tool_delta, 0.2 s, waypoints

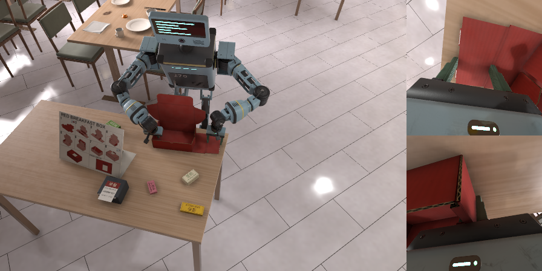R -299 1389 1204, 5 93 37, -99 0 15, 9. L 66 1389 1155, -6 100 0, -99 -6 15, 72. Base. Camera 1410, 0 76 66, 100 0 0

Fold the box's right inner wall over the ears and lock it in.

R500500502500498500491 L500505493499500500498
